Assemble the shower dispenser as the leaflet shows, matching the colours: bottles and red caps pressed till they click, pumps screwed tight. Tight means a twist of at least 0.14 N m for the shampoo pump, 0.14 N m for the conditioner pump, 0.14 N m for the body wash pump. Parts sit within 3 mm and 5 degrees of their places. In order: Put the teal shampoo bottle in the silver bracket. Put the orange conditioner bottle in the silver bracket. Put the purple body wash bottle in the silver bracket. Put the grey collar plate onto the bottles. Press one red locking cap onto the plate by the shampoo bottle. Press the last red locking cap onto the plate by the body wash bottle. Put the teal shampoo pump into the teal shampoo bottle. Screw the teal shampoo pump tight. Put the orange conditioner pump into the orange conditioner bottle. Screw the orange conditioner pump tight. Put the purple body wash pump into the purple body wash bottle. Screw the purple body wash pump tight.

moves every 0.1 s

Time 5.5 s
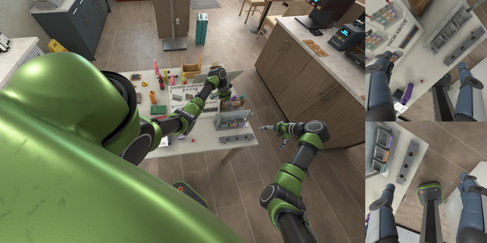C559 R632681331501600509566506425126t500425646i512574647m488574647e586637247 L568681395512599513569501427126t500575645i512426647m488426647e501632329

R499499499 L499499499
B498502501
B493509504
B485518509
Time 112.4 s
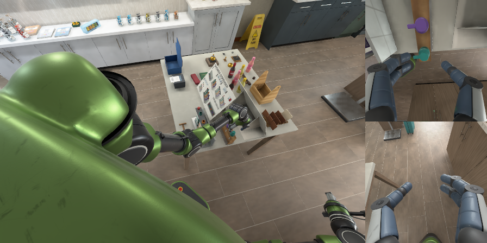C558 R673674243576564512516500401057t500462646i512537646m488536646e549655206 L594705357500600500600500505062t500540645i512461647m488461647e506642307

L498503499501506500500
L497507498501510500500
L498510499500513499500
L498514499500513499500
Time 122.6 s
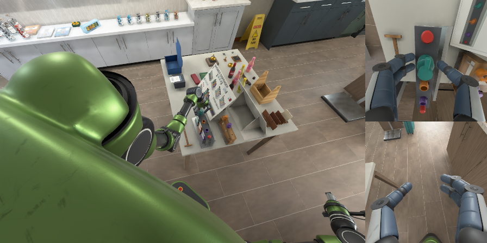C558 R673674243576564512516500401057t500462646i512537646m488536646e550655206 L536708395500600499596501528044t500531645i512470647m488470646e483647313

L500499500501441500500t500496500i500504500m500504500
L500499500502459499500t500492500i500507500m500507500
Lt500492499i500507499m500506499
L500500499501493500500t500498500i500503500m500502500
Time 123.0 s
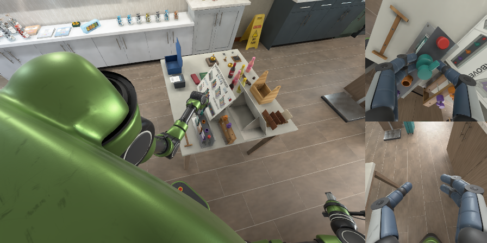C558 R673674243576564512516500401057t500462646i512537646m488536646e550655206 L536708395501600500568500573033t500525645i512475647m488475646e482649307

L499500499t500496500i500505500m500504500
Lt500497501
L499499499500504500500i500504500
L499499499500522500500t500496499i500505499m500503500
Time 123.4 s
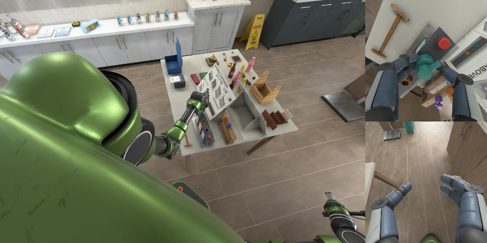C558 R673674243576564512516500401057t500462646i512537646m488536646e550655206 L537708395501600500568500574027t500522646i512478647m488478646e482649307

L499500499500542500500t500491496i500508497m500507498
L499500499500558500500m500505498
L500500499500564500500t500489496i500509497m500507498
L500499500500567499500t500487496i500510497m500508498
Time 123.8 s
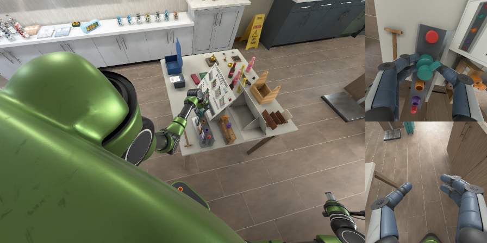C558 R673674243576564512516500401057t500462646i512537646m488536646e550655206 L536709395499600500597501524024t500521644i512479646m488480646e483647313

L500499500500568499500t500484495i500513497m500511497
L500499500499568499500t500482493i500515495m500513496
L499499500499568499500
L499499500499568500500t500484494i500515495
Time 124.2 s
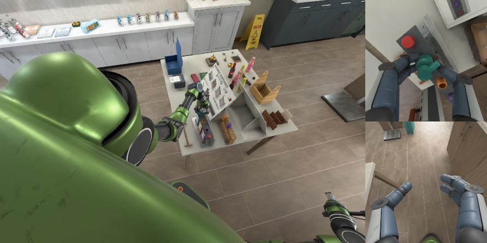C558 R673674243576564512516500401057t500462646i512537646m488536646e550655206 L537709395499600500584501446023t500520644i512479646m488480646e488640326

L499499500499568500500i500514496m500512497
L500498500499568500500
L500498500499567500500t500485495i500512497m500510497
L500499500499567500500t500486495
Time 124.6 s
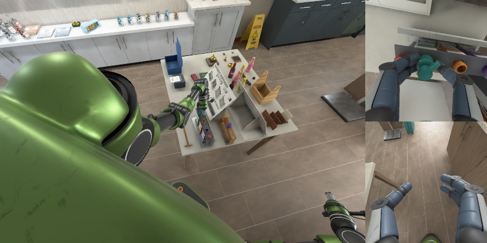C558 R673674243576564512516500401057t500462646i512537646m488536646e550655206 L536709395500600501518501402023t500521645i512480646m488481646e496628338

L500499500500568501500i500511497m500509497
L500499500500568501500t500487496i500510497m500508498
L500499500500568501500t500487496i500509497m500507498
L500499500500568501500
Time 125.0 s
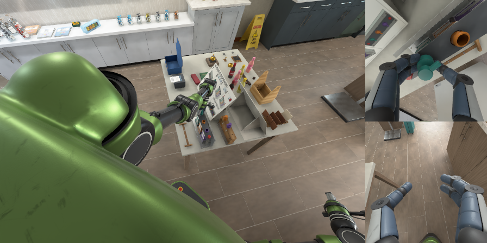C558 R673674243576564512516500401057t500462646i512537646m488536646e550655206 L536709395501600500441501419024t500522645i512481646m488481646e504621340

L500499499501568501500t500488496i500508497m500506498
L500499499501568501500i500508498
L500499499501566501500
L500499499501548501500
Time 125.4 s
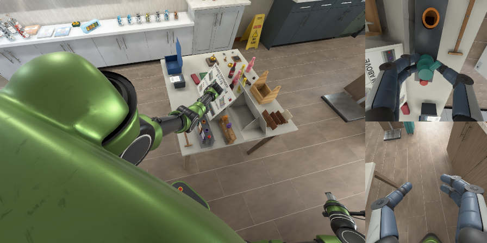C559 R673674243576564512516500401057t500462646i512537646m488536646e550655206 L536709395501600500401501487024t500522645i512480646m488481646e504631329

L500499499501526501500
hold
hold
hold
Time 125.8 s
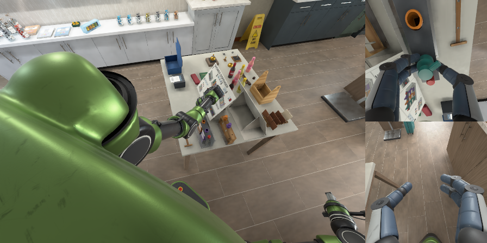C559 R673674243576564512516500401057t500462646i512537646m488536646e549655206 L536709395500600500401500510024t500521645i512480647m488481646e502634326

Lt500491497i500506498m500505498
L500498499501499500500t500496499i500503499m500502499
Lt500501500i500499500m500499500
L500498499501496500500t500502500i500498500m500498500
L501499499501478500500t500503500i500497500m500497500
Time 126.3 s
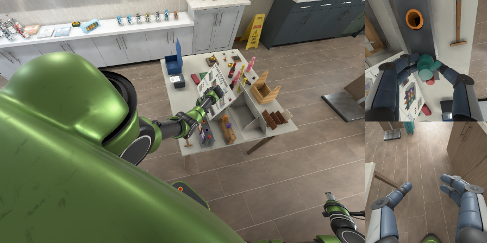C559 R673674243576564512516500401057t500462646i512537646m488536646e549655206 L536709395500600500400500508027t500523645i512479647m488480646e502634326

L500499499500456500500t500504500i500496500m500496500
L500499499500440500500t500508500i500492500m500492500
L499498499499434500500t500508500
L498498498499432500500t500505500m500494501
